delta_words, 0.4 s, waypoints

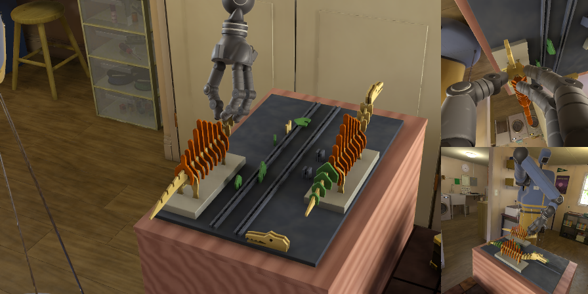R -28 790 1415, -16 88 -46, 71 -22 -67, 17, tips 0 -21 176, 15 24 179, -15 14 176. Base. Camera 927, -3 53 85, 100 5 0

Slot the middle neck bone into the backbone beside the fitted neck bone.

R down 3 tipaway 2 close 15t500506498i500489497m500500500 B500500500
